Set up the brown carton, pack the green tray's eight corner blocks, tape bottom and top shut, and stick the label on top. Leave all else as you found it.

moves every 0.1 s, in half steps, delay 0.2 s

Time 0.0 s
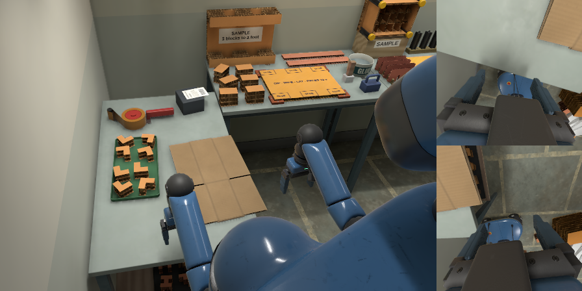C541 R574727461500600500594500533094e601694391 L479737415500600500594500534094e505701343

hold
B501499501
B502495504
R500500500 B504489509
B506483513
B508478517
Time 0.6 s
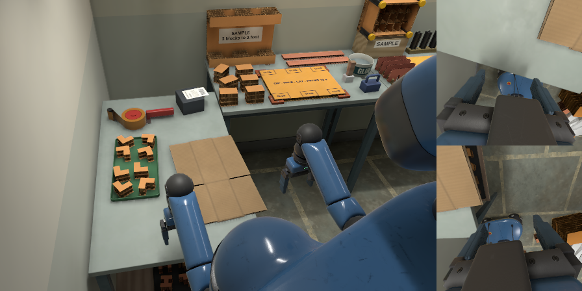C541 R573727462500600500594500535094e602694392 L479737415500600500594500535094e506701343

B510473521
B513468525
B515464529
B516460533
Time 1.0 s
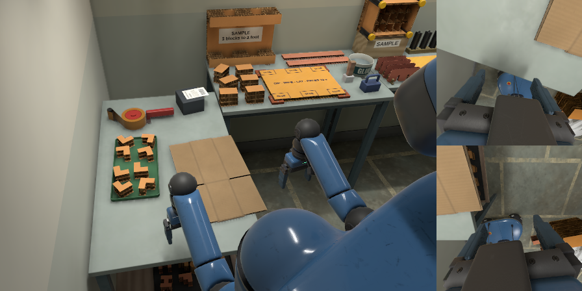C541 R573727470500600500591500541094e606694402 L482737417500600500591500541094e514701347

B518456536
B519452539
B521448542
B522445544
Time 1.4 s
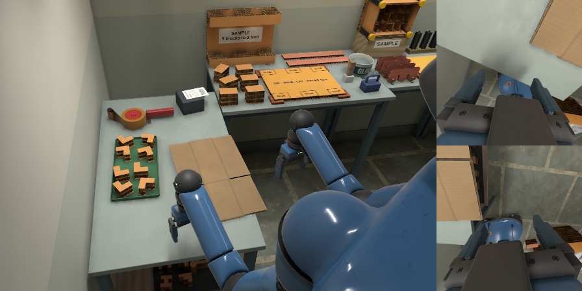C541 R570727483500600500586500550094e610694419 L485737420500600500586500550094e525701354

B524442546
B525440549
B527438551
B527436552
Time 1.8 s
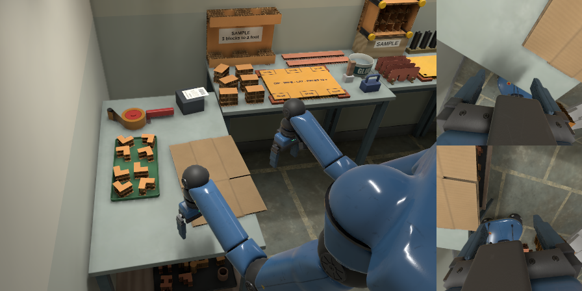C541 R565727500500600500578500562094e614694442 L490737425500600500578500562094e538701365

B527435553
B528434554
B528434554
B528434554
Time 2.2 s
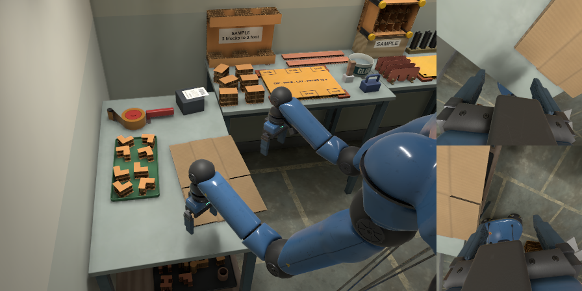C541 R556727517500600500567500574094e613694468 L494737431500600500567500574094e552701380

B528434553
B528435553
B527436552
B526437551
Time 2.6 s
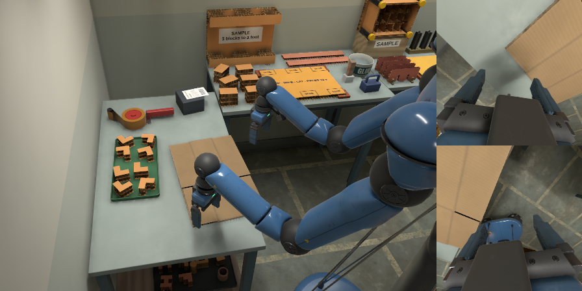C541 R544727533500600500554500584094e609694495 L497737438500600500554500584094e562701398

B525440549
B524443547
B522445545
L499500497 B521448542
